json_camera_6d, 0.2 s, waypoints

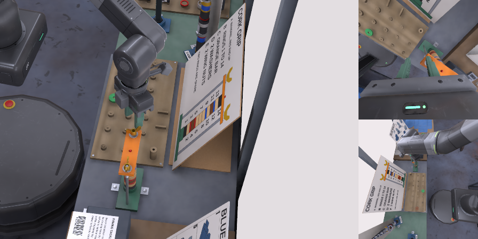R -117 -5 1502, -6 61 79, 57 67 -47, 37. Base. Camera 1402, 7 -61 -79
{"arm": {"position": [-0.117, -0.005, 1.502], "rotation": [0.819, -0.420, 0.390, 0.570, 0.672, -0.473], "gripper": 0.037}, "base": [0.000, 0.000, 0.000]}

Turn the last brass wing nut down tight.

{"arm": {"position": [-0.115, 0.010, 1.491], "rotation": [0.761, -0.482, 0.434, 0.645, 0.629, -0.433], "gripper": 0.038}, "base": [0.000, 0.000, 0.000]}
